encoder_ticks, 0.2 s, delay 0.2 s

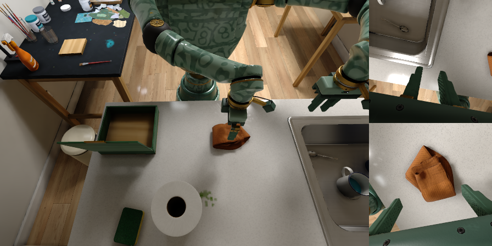R joints 101 -12 -94 48 131 -108 10, 536 83 106, -1 1 -100, 99 -11 -1, 110. L joints 112 57 -99 90 -119 113 -6, 514 360 153, 0 -1 -100, -1 -100 1, 30. Torso joints 330. Base. Camera 857 -59 662, -50 -3 -87, 0 100 -3
3198,1917,975,2591,3543,822,2158,110,3317,2701,919,3068,691,3335,1983,30,330,0,0,2048

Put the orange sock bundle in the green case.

3194,1893,977,2558,3534,826,2147,110,3317,2701,919,3067,692,3334,1982,30,330,0,0,2048
